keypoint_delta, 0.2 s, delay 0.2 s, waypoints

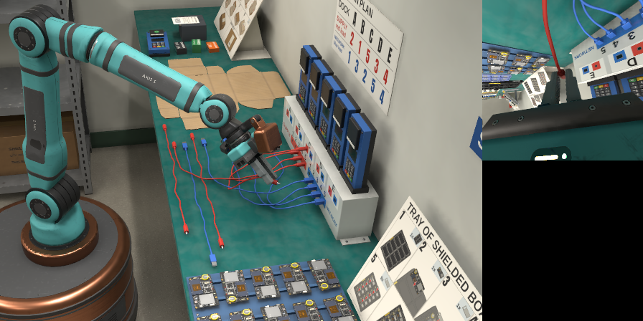R 107 948 1283, 64 67 -38, 51 1 86, 12. Base. Camera 1098, 2 57 82, 100 -3 0

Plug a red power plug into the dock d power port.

R528498521535499563511499549
